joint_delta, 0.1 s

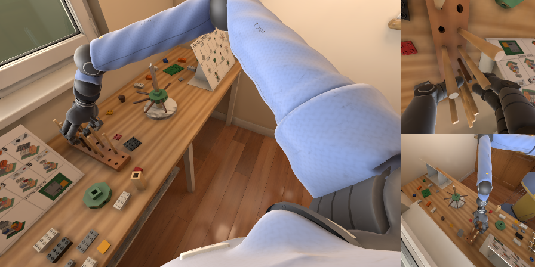R joints 99 14 -109 97 -42 5 49, 760 240 121, 7 51 -86, -61 71 37, 18, tips 0 -21 177, 15 20 178, -15 19 178. Torso joints 587. Base. Camera 128 -34 689, 59 -26 -76, -40 -91 0

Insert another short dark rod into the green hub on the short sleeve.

R500500500500500500500493t500506500i500494500m500496501 B500500500
